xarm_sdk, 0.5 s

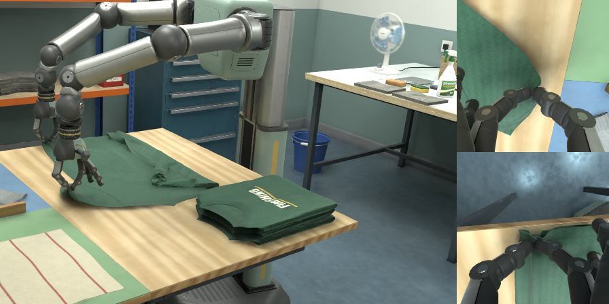R 650 -221 28, 0 0 -100, -97 -25 0, 0, tips 0 -9 145, 23 77 145, 0 8 146, -23 78 145. L 661 307 57, 1 1 -100, 96 27 1, 0, tips 0 9 145, 23 -86 141, 0 -8 147, -23 -78 145. Base. Camera 941 1942 733, -41 -86 -32, -91 40 8
right.set_servo_cartesian([649.8, -221.3, 28.4, 180.0, -0.2, -75.3])
right.set_gripper_position(0)
right.move_thumb(0.0, -9.0, 144.8)
right.move_index(23.0, 77.4, 144.9)
right.move_middle(0.0, 8.1, 146.2)
right.move_ring(-23.0, 77.8, 145.0)
left.set_servo_cartesian([661.2, 306.8, 56.7, 179.5, -0.3, 105.7])
left.set_gripper_position(0)
left.move_thumb(0.0, 9.0, 145.1)
left.move_index(23.0, -86.0, 141.1)
left.move_middle(0.0, -8.3, 146.5)
left.move_ring(-23.0, -77.6, 145.1)
base.move(0.0, 0.0, 0.0)

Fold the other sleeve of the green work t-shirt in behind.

right.set_servo_cartesian([643.0, -223.2, 43.7, 179.9, -0.1, -75.3])
right.move_thumb(0.0, 7.6, 136.5)
right.move_index(23.0, 77.4, 144.8)
right.move_middle(0.0, -15.8, 133.4)
right.move_ring(-23.0, 78.2, 144.9)
left.set_servo_cartesian([637.2, 300.0, 114.3, 180.0, -0.2, 105.6])
left.set_gripper_position(1)
left.move_thumb(0.0, -8.6, 136.4)
left.move_index(23.0, -77.5, 145.5)
left.move_middle(0.0, 17.3, 132.8)
left.move_ring(-23.0, -78.1, 145.0)
